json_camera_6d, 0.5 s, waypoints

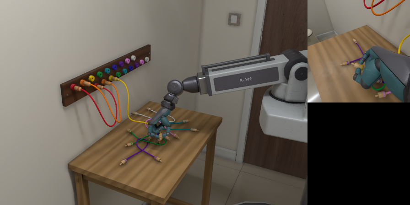R 31 157 1375, 23 97 -1, -97 23 4, 0, tips 17 36 104, 19 59 104, 7 32 70, -8 29 64, -17 31 56. Base. Camera 784, 1 -91 -42
{"arm": {"position": [0.031, 0.157, 1.375], "rotation": [-0.044, -0.003, -0.999, -0.973, 0.228, 0.043], "gripper": 0.000, "thumb": [0.017, 0.036, 0.104], "index": [0.019, 0.059, 0.104], "middle": [0.007, 0.032, 0.070], "ring": [-0.008, 0.029, 0.064], "little": [-0.017, 0.031, 0.056]}, "base": [0.000, 0.000, 0.000]}

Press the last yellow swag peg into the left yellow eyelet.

{"arm": {"position": [-0.002, 0.110, 1.354], "rotation": [-0.605, -0.004, -0.796, -0.794, 0.071, 0.603], "gripper": 0.000, "thumb": [0.022, 0.063, 0.082], "index": [0.026, 0.033, 0.080], "middle": [0.007, 0.032, 0.071], "ring": [-0.008, 0.029, 0.063], "little": [-0.016, 0.031, 0.057]}, "base": [0.000, 0.000, 0.000]}
